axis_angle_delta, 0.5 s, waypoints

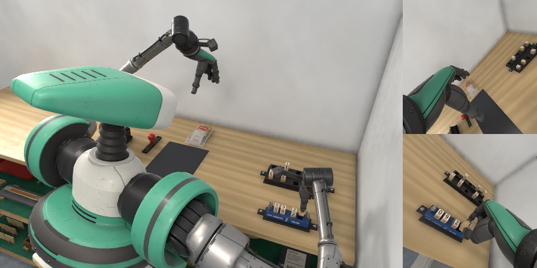R 520 -318 81, 1 0 -100, 96 28 1, 7, tips 15 31 124, 16 61 125, 7 45 63, -10 42 56, -22 42 51. L 523 80 374, 0 0 -100, -100 0 0, 96, tips 15 12 123, 21 -106 124, 4 -106 125, -13 -107 122, -28 -104 102. Base. Camera -299 -538 807, 68 52 -52, 62 -79 2

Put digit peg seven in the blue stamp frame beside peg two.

right position: -0.1 0.3 -1.8; rotation: 0.09 -1.00 0.00 0.5; gripper: 0.0; thumb: 0.1 1.1 -0.3; index: 0.2 -1.0 -0.3; middle: 0.0 0.0 0.0; ring: 0.0 0.0 0.0; little: 0.0 0.0 0.0
left position: 0.0 0.0 0.0
base: 0.0 0.0 0.0
